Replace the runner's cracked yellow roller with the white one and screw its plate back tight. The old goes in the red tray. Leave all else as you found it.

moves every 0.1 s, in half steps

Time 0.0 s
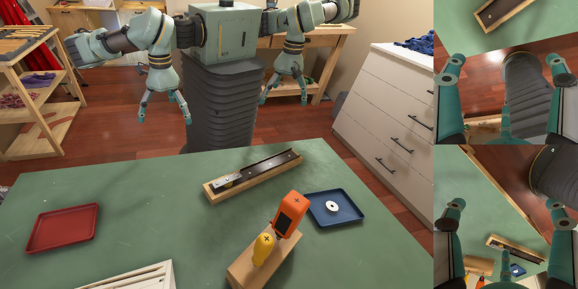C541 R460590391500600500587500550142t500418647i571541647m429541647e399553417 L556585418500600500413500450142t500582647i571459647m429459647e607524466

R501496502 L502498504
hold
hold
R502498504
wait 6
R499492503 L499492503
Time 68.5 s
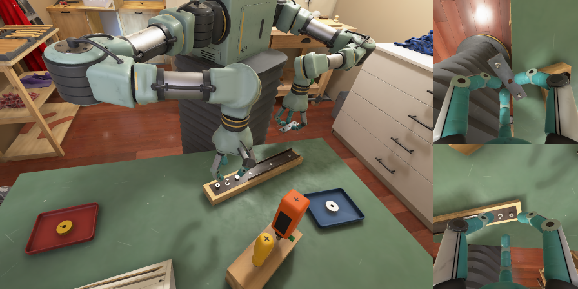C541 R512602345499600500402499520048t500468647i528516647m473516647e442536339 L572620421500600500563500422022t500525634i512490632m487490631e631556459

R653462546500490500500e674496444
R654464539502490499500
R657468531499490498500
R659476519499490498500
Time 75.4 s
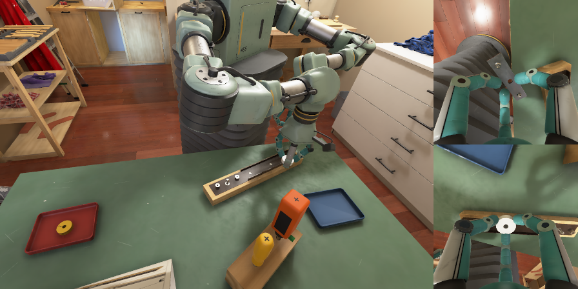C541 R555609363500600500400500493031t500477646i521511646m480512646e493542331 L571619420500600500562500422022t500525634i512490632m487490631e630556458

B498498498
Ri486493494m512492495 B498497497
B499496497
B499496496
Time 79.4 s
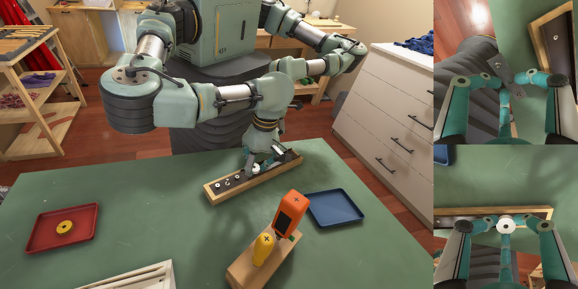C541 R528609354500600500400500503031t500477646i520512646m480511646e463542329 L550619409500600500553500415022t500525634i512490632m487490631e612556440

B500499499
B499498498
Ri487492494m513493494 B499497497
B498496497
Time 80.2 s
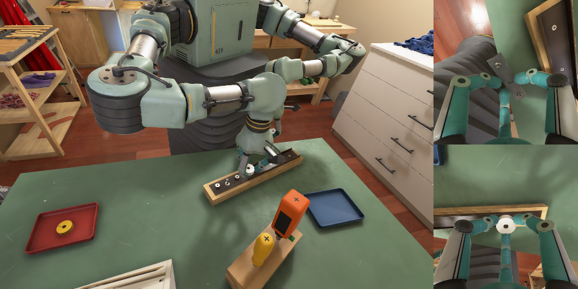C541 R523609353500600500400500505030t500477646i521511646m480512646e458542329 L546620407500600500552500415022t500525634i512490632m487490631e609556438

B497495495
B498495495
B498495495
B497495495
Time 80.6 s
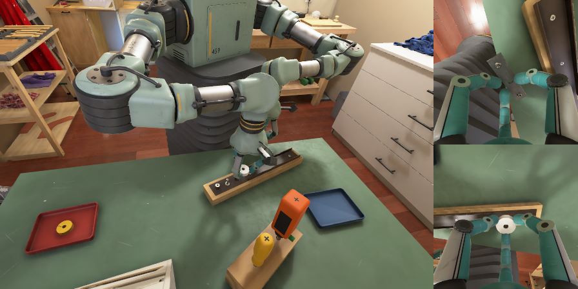C541 R519609351500600500400500506030t500477646i521511646m480512646e454542329 L543619406500600500551500414022t500525634i512490632m487490631e607556435

B497496496
B498496496
B498496496
B499497497
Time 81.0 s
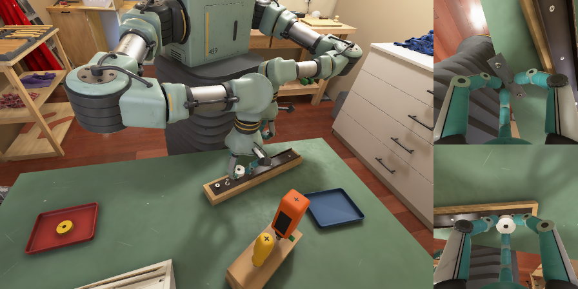C541 R516609351500600500400500508030t500477646i521511646m480512646e450542329 L541619405500600500550500413022t500525634i512490632m487490631e604556434

B499498498
Rm512492495 B499498498
hold
hold
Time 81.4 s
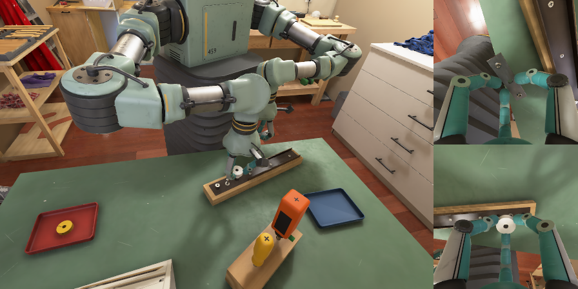C541 R515609351500600500400500508030t500477646i521511646m480512646e449542329 L540619404500600500549500413022t500525634i512490632m487490631e603556433

hold
hold
R483512511500492500500
R467526520500486500500
R464536523498486501500
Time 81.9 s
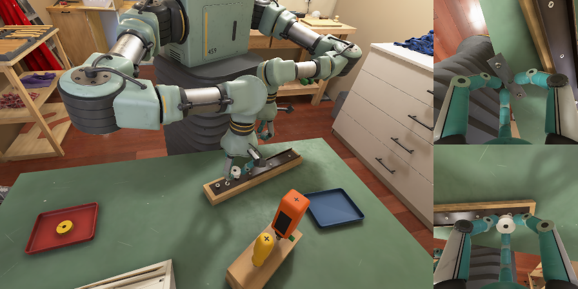C541 R513611352500600501400500504030t500477646i521511646m480512646e447543329 L540620404500600500549500413022t500525634i512490632m487490631e603556433

R478534515
R490526508499496498500
R495518504500498500500
R499508503
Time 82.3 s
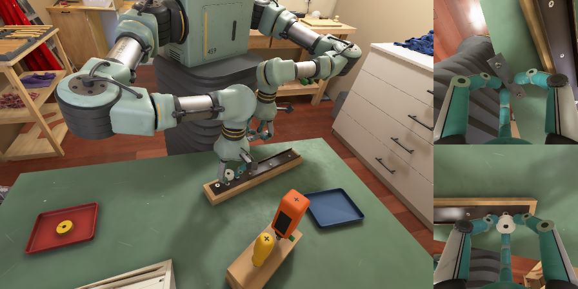C541 R509617354500600500400500500030t500477646i521511646m480512646e445547329 L540619404500600500549500413022t500525634i512490632m487490631e603556433

R500504504
Ri486493493m512491494
hold
R501498502
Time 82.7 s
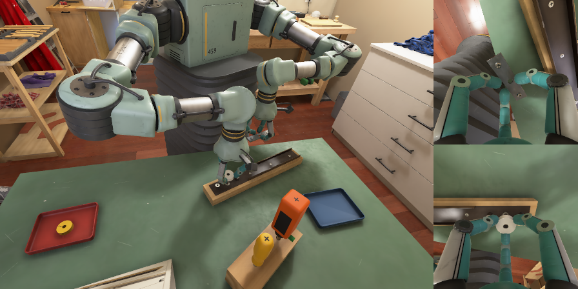C541 R509618354500600500400500500030t500477646i520511646m480511646e445547329 L540619404500600500549500413022t500525634i512490632m487490631e603556433

hold
hold
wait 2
R499508503
R501520502
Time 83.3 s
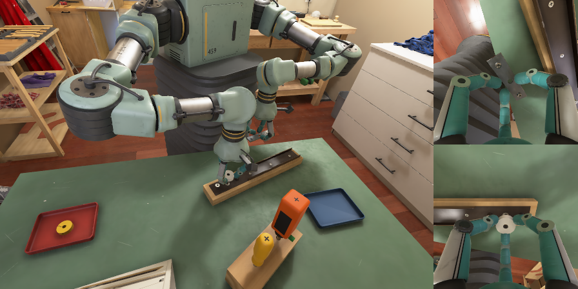C541 R510618354500600500400500500030t500477646i520511646m480511646e445547330 L540619404500600500549500413022t500525634i512490632m487490631e603556433

R501528502
R501528502
R499524503i488493494m513493494
R499522503
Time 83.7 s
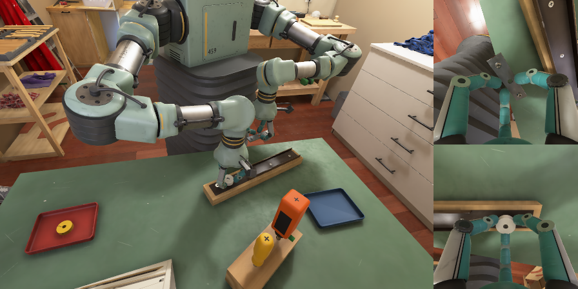C541 R510624354500600500400500500030t500477646i520512646m480511646e445550330 L540619404500600500549500413022t500525634i512490632m487490631e603556433

R499514503
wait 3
Rt500508497i490495496m510494496
Rt500503499i497498499m503498499
Rt500499500i501500500m499500500
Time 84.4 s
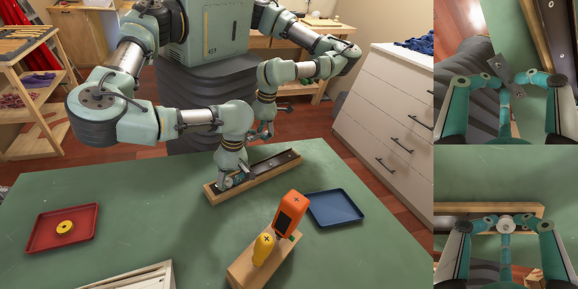C541 R509626354500600500400500500031t500477646i521512646m480511646e445552330 L540619404500600500549500413022t500525634i512490632m487490631e603556433

Rt500498500i502501500m498501500
Rt500497500i503502500m497502500
Rt500496500i503502500m497502500
Rt500494500i504503500m495503500
hold
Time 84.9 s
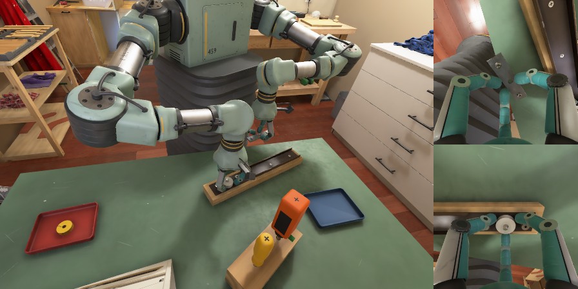C541 R509626353500600500400500500041t500471646i525514646m476514647e445552330 L540619404500600500549500413022t500525634i512490632m487490631e603556433

hold
hold
hold
hold
R502476504 L482494488
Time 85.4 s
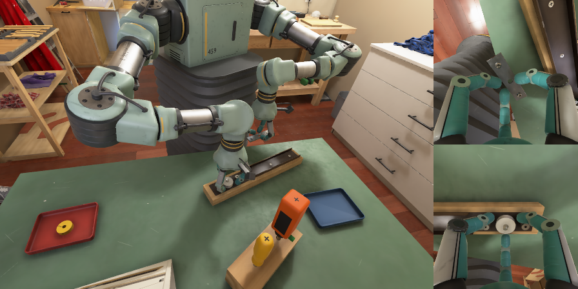C541 R509626354500600500400500500046t500469646i527515646m473515647e445552330 L540619404500600500549500413022t500525634i512490632m487490631e603556433

R501454502t500496500i504503500m496503500 L465490471
R504428498500502500500t500489500i510506500m491506500 L448486457
R505412491500504500500t500490500 L442486453
R514386481500510500500 L438486450
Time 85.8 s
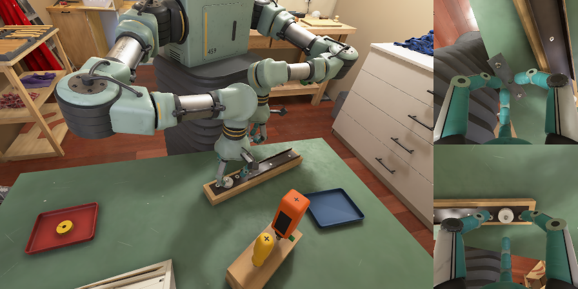C541 R510613352500600500400500502065t500459646i535520646m465520647e445546329 L531618397500600500549500413022t500525634i512490632m487490631e596555425

R518364471500514500500 L442484453497500499500
R524350464500518500500 L456482460
R527346461500522500500 L471484466495500498500
R530350453500524500500 L480488461
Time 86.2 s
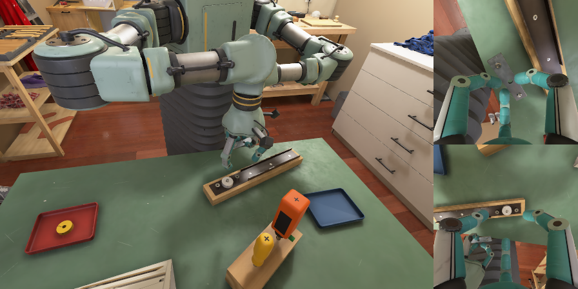C541 R514587345500600500401500513068t500458646i537521646m464521647e446531328 L523615389501600498549498413022t500525634i512490632m487490631e588554417

R536356444500528500500 L479492448495498498500
R543378431501536502500 L474494435
R552402416500544500500 L469496430
R562440399500550500500 L469498429
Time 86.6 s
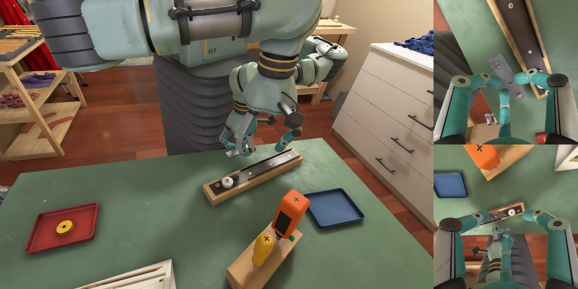C541 R522567332500600501407500536068t500458646i537521646m464521647e451518330 L518615377502600497550497414022t500525634i512490632m487490631e580552412

R567468388498554501500 L469500429
R569484388498556501500 L469500429
R565484394498552501500 L467502429497498499500
R550484417497542499500 L468508431
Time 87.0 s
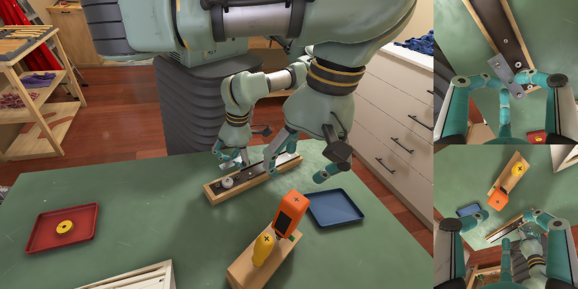C541 R534563312500600501423499564068t500458646i537521646m464521647e466514332 L512616364502600497551497414022t500525634i512490632m487490631e570551406

R536486440497530499500 L470514437
R518492469496518500500 L478520457
L487522479
L496518495
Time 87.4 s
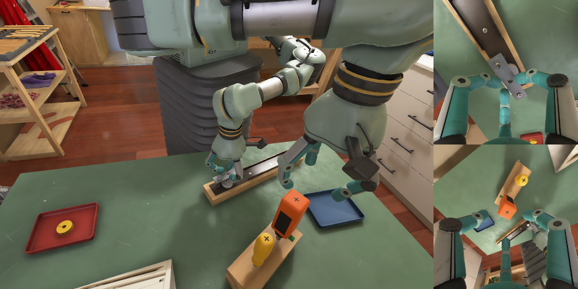C541 R538562305500600500431500572068t500458646i537521646m464521647e473513334 L509620356502600497551496414022t500525634i512490632m487490631e561552403

L499512498
L500506500
L501504502498500501500
hold
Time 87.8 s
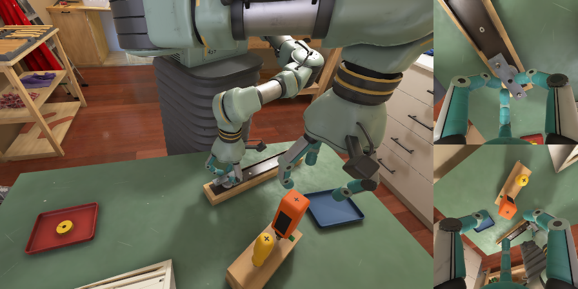C541 R538562306500600500431500572068t500458646i537521646m464521647e473513334 L509622355502600496551496414022t500525634i512490632m487490631e560554403

hold
hold
L499496503
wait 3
L501502502
L500508504498502501500
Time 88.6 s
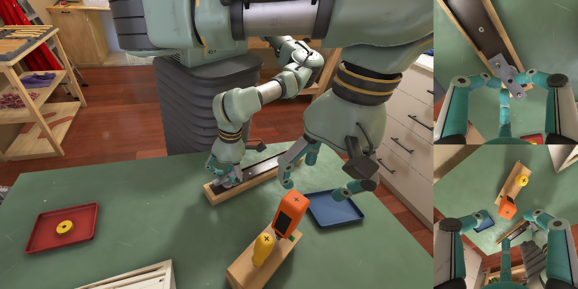C541 R538562306500600500431500572068t500458646i537521646m464521647e473513334 L509622355502600496551496414022t500525634i512490632m487490631e560554403

L500512504
L500512504
L501512502
L501510502
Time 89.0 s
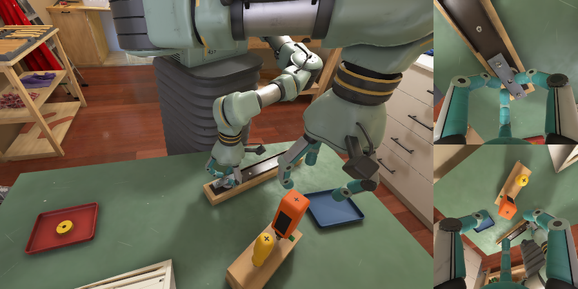C541 R538562306500600500431500572068t500458646i537521646m464521647e473513334 L509625355501600495550495414022t500525634i512490632m487490631e560556404

L501506502
hold
hold
Lt500495497i499504498
Lt500498498i503501499m497501500
